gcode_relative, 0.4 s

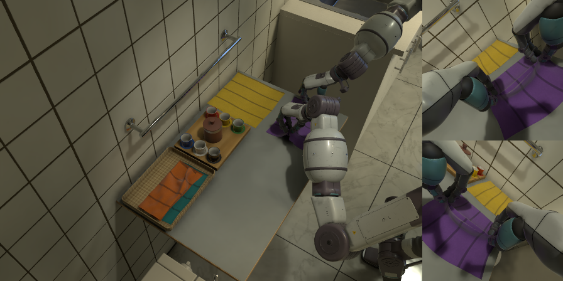R 565 -263 51, 0 -1 -100, 100 -5 0, 0, tips 22 51 152, 30 71 154, 5 71 154. L 607 -92 51, 1 0 -100, -91 41 -1, 0, tips 22 -50 152, 30 -69 154, 6 -69 153. Base. Camera 507 987 1278, 24 -58 -78, -94 -35 -2

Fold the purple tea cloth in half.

T1 G91 G1 X0.2 Y0.1 Z11.1 A0.5 B0.1 C0.0 S0.0
T2 G91 G1 X0.2 Y-0.3 Z11.5 A-0.6 B0.4 C0.0 S0.0
